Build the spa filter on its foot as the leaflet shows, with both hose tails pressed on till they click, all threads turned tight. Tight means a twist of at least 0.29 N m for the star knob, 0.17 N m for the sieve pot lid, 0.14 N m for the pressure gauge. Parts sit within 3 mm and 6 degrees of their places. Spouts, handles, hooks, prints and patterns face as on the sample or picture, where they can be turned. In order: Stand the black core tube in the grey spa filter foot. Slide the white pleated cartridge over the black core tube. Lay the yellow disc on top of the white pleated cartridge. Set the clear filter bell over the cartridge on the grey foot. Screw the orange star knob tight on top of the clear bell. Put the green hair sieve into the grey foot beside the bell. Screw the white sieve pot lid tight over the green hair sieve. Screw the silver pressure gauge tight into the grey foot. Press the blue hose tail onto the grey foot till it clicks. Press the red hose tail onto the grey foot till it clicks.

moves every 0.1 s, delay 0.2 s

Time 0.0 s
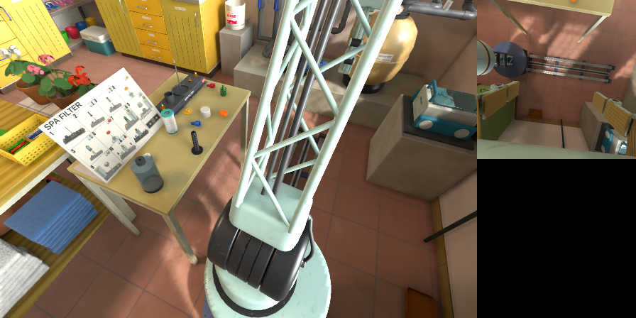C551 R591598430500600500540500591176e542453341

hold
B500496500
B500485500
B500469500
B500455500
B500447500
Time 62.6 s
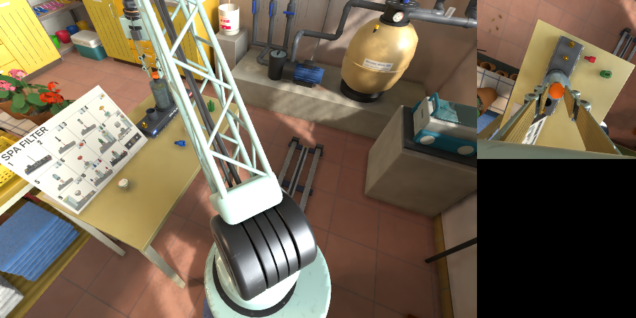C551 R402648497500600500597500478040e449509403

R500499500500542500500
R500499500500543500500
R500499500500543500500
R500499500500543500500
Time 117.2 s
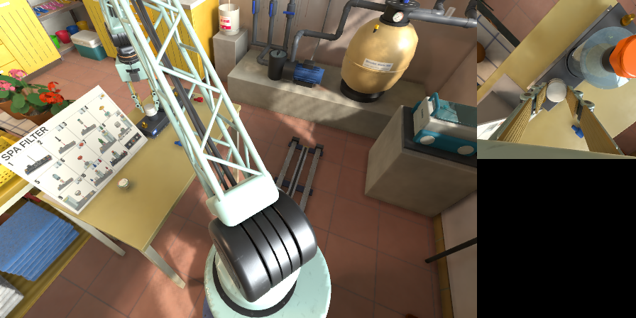C551 R392679473500600500597500524052e437514399

R500500500500539500500
R500500500500542500490
R500501500500543500500
R500501500500543500500
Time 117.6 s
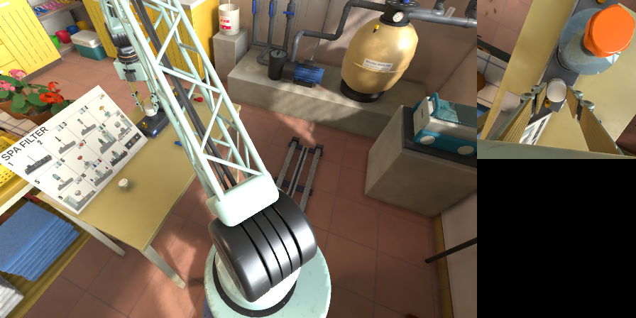C551 R392679473500600500599500483051e437514399

R500501500500543500500
R500501500500543500500
R500501500500543500500
R500501500500545500500
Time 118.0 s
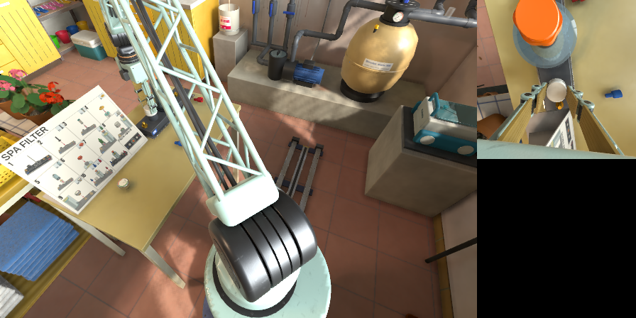C551 R392679473500600500571500429051e437514399

R500500500500547500500
R500500500500546500500
R500500500500548500500
R500501500500546500500
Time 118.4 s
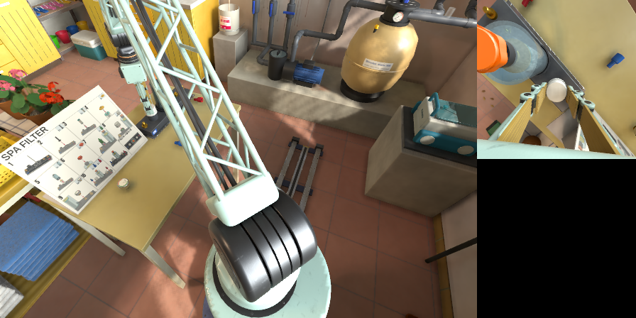C551 R392679473500600500521500402052e437514399

R500500500500535500500
R500500500500519500500
hold
R500500500
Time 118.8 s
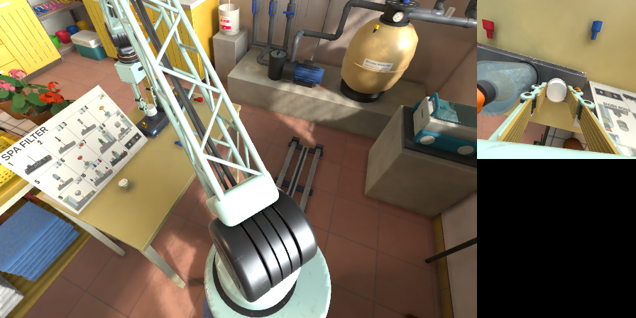C551 R392679473500600500470500405051e437514399

R500500500500503500510
hold
hold
hold
hold
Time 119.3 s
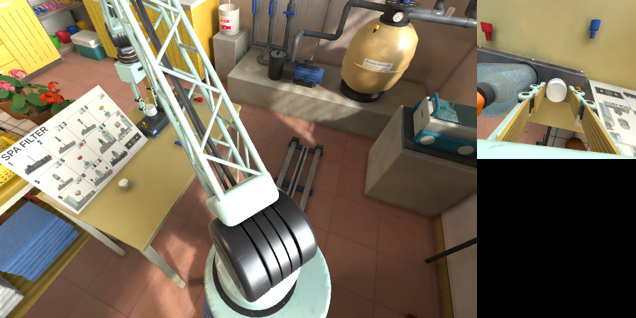C551 R392679473500600500468500405061e437514399

hold
R500489499500497500500
R500478496500491500500
R499473485500480500500
R497479471500471500500
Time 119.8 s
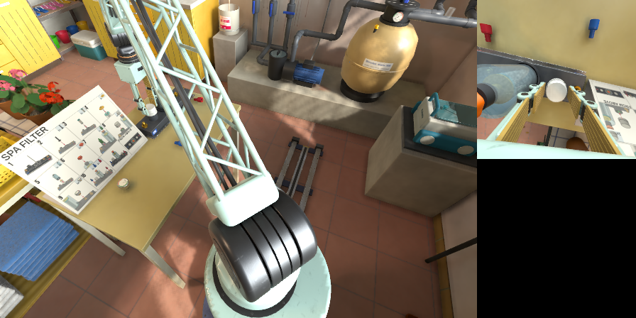C551 R392678473500600500469500405061e437513399

R494490453500468500500
R494499441500468500500
R493507434499468499500
R494510434499467499500
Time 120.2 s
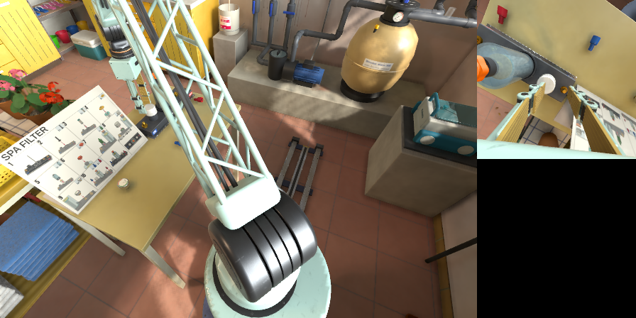C551 R390669462499600501504501400061e438503391

R493511433498466499500
R494512433498465499500
R493512434498465499500
R494512434498466499500
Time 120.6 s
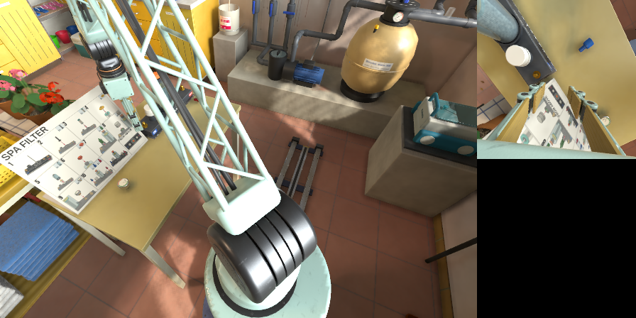C551 R387673435499600502549502413061e432494378

R493512433498466499500
R493512433498466499500
R493513434497467499500
R494516437497469499500
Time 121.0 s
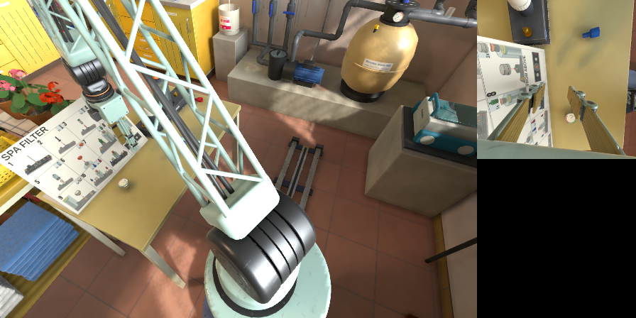C551 R385678408500600502585501447061e425490366

R495520448498473500500
R497522460498477500500
R498521477498486500500
R499517489
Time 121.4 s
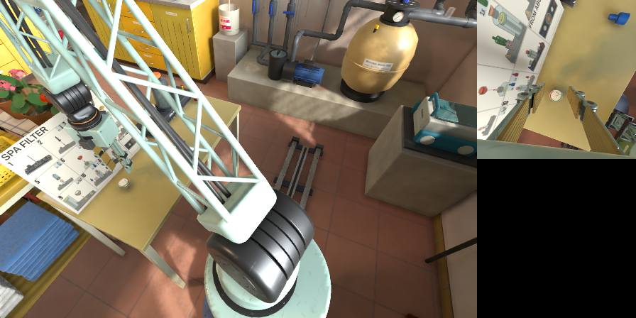C551 R382684383500600502599500488061e416489355

R500509497
R500504500
R499500501499500500500
hold
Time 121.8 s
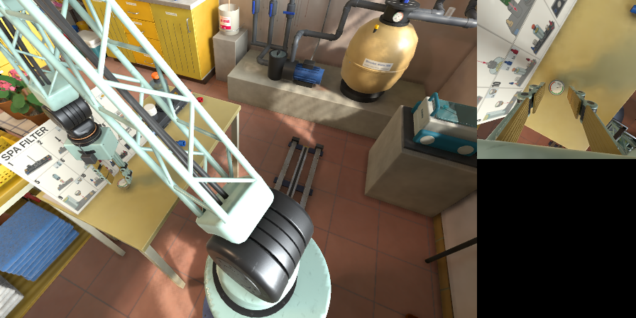C551 R381691376500600501600500501061e411494354

hold
R501510500499500500509
R501518500
R500520500
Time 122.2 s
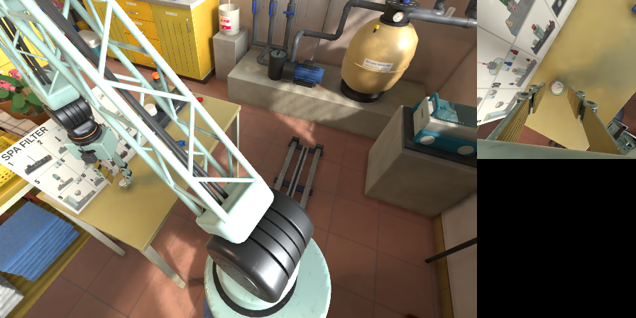C551 R381691376500600500600500501061e411494355

R500513500
R500506500
hold
hold
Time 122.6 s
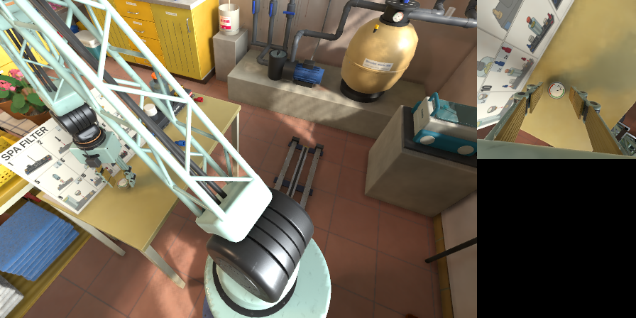C551 R381697376500600499600500501070e407499358

hold
hold
hold
R500500500500500500467
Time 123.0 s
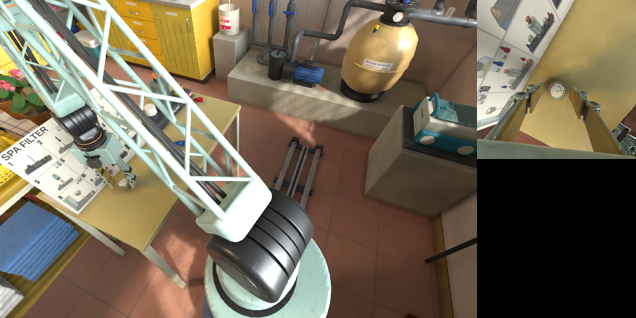C551 R381698376500600499600500501070e407500358

hold
hold
hold
hold
hold
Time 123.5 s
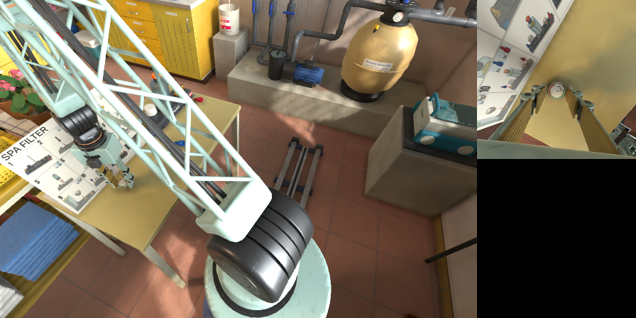C551 R381698376500600499600500501045e407500358

hold
hold
R500500500500500500490
hold
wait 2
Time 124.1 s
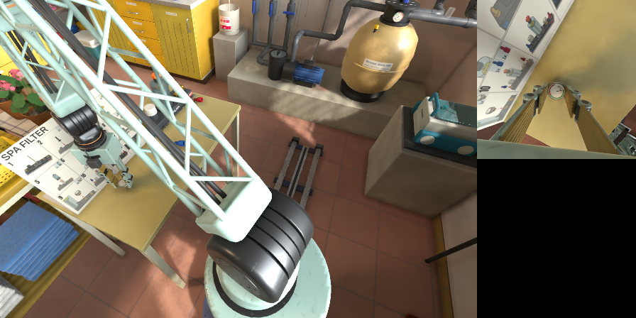C551 R381698376500600499600500501044e407500358

hold
R500487501500494500500
R502473504500486500500
R507459512500477500500
R513455521500470500500
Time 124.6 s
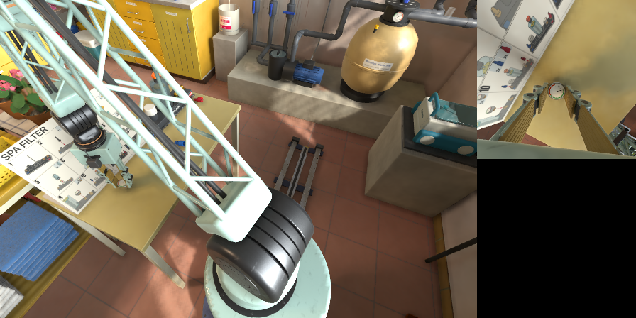C551 R382697376500600500600500504043e408498357

R520455533500467499500
R525458542500468499500
R528466549500470499500
R530470552500471499500
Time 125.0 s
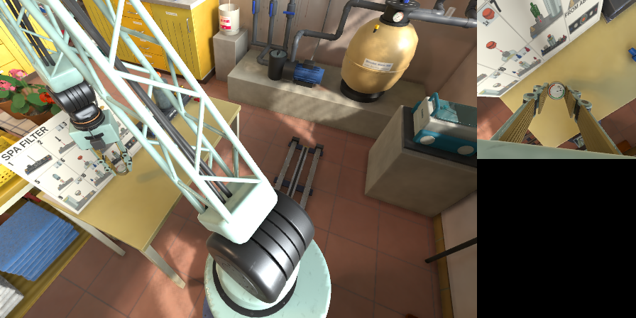C551 R386679384499600500591501542043e421485356

R532473554501471499500
R531474555501470499500
R531474555502470499500
R530475556502469499500
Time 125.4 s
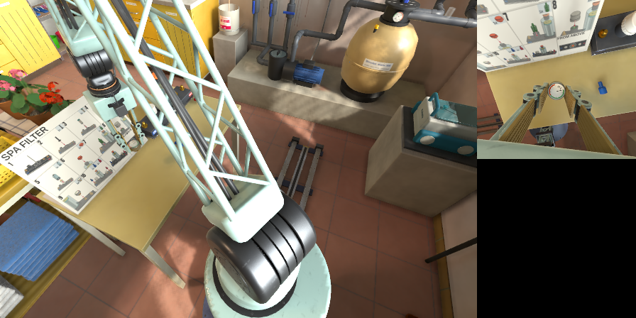C551 R398665404499600499565502576043e438478362

R528475557502469499500
R525477559502468499500
R520479561502468499500
R516481563502468499500
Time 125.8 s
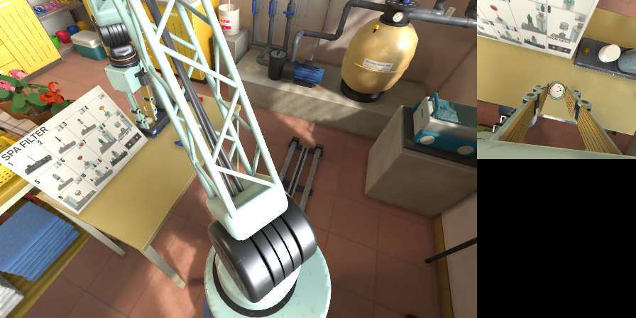C551 R411655427499600499526502597043e451476369

R511482564502468499500
R507485566502468500500
R502487567502468500500
R498490568502469500500
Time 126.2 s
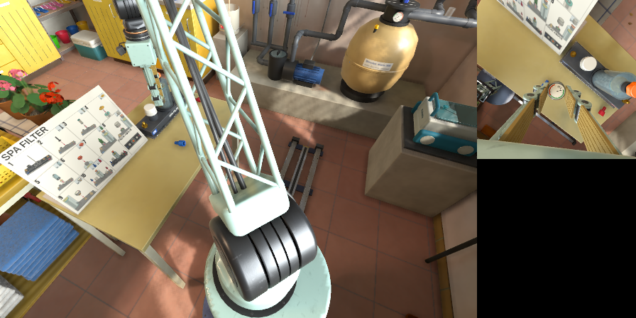C551 R418646452500600498480502598043e458480378

R494491567503469500500
R492492567503469501500
R492494567503469501500
R491497567503468501500
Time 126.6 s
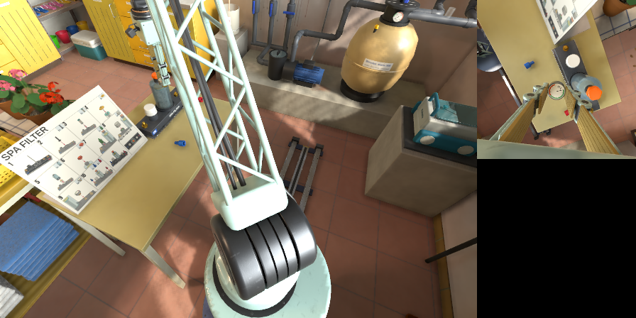C551 R418641478500600497439502579043e459491391

R492506562503467501500
R493516556503467501500
R494534547503477501500
R494549537503488501500
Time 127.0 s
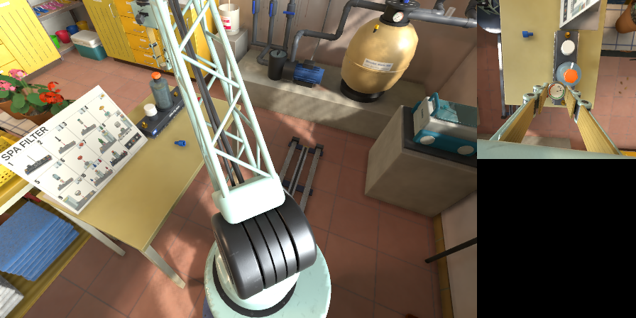C551 R415639504501600497410502544043e457509406

R496562523
R497565512
R499562505
R499553502
